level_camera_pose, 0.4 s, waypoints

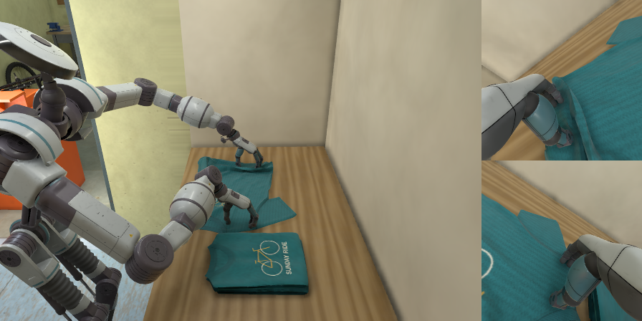R -18 973 1235, 1 100 1, 99 -1 -13, 76, tips 21 10 154, 30 106 155, 6 107 154. L 24 972 1708, 0 100 0, -99 0 10, 72, tips 22 -12 154, 30 -104 155, 6 -106 154. Base. Camera 994, -1 48 88, 100 1 0
R495743559501600501599499487076t500500500i500500500m500500500 L506743677500600500401500510072t500500500i500500500m500500500 B500500500

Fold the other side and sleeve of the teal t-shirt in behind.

R496744559501600500599499487076m499499500 L507744684499600500401499510062t500495500i500504500m499504500
